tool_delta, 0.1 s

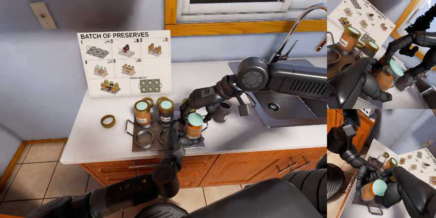R 113 431 319, -1 100 1, -99 -1 17, 48, tips 15 16 124, 24 79 125, 6 80 125, -10 43 56, -22 42 51. L 108 495 316, 80 28 53, 56 0 -83, 86, tips 15 3 124, 24 -97 125, 6 -97 125, -10 -40 66, -21 -39 59. Base. Head -20 50. Camera 565, 0 76 65, 100 0 0

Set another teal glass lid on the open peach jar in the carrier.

R502498504501501500485t503534490i498482496m500482495r500499500l500500500 L500500500500500500501i500500500m500500500r500500500l500500500 B500500500
